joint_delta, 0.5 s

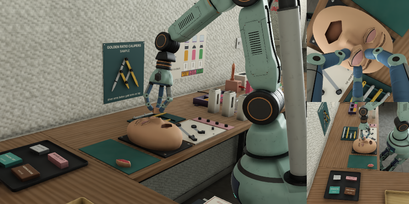R joints 23 -4 122 24 54 -5, 340 -71 131, 10 23 -97, 85 -53 -4, 28, tips 0 -23 146, 19 11 146, -19 11 146. Torso joints 151. Camera 178 1095 466, 14 -96 -26, -99 -16 3

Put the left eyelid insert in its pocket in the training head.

R545524508524479450485t500505498i493497497m507497498
